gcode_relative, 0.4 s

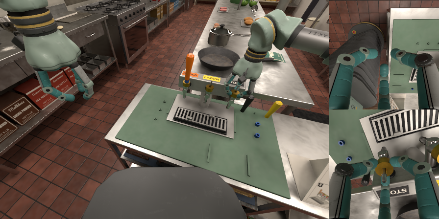R 534 -299 1012, 0 0 -100, 91 42 0, 27, tips 0 -21 146, 21 8 146, -16 12 146. L 375 229 1146, 0 0 -100, 98 17 0, 28, tips 0 22 147, 19 -11 146, -19 -11 146. Base. Head 0 48. Camera 105 -1 1381, 67 0 -75, 0 -100 0

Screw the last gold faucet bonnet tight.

T1 G91 G1 X0.0 Y0.0 Z0.0 A0.0 B0.0 C0.0 S11.9
T1 M100 (thumb) 0.0 -4.1 2.1
T1 M100 (index) 5.7 4.0 4.0
T1 M100 (middle) -5.1 4.7 4.1
T2 G91 G1 X0.0 Y0.0 Z0.0 A0.0 B0.0 C0.0 S27.3
